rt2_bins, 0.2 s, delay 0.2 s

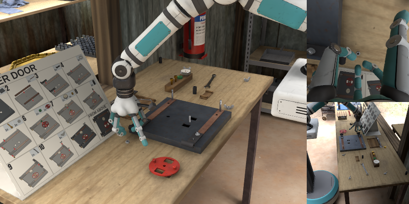R 641 265 45, 0 0 -100, 67 74 0, 24, tips 0 -20 132, 110 -35 132, 12 16 132, -12 16 133, -113 -37 129. Base. Camera -25 1143 704, 48 -76 -44, -85 -52 -3

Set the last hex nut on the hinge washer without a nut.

0 127 132 134 128 128 74 193 128 123 128 128 128 128 131 132 128 125 133 128 128 128 128 128 128 128
